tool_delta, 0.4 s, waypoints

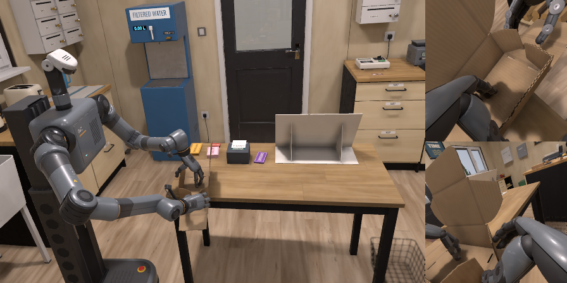R -149 874 1213, -9 53 84, 99 -3 12, 56, tips 17 11 123, 27 84 125, 6 83 125, -16 83 121. L -200 884 1387, -36 93 12, -89 -38 26, 96, tips 18 8 121, 29 -104 124, 6 -107 125, -18 -107 121. Base. Camera 1725, -4 44 90, 100 8 0

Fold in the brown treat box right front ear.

R513492524511500495499t500501500i500497500m500500500r500500500 L499499519491501501500t499500501i500498499m500490500r500499500 B500500500
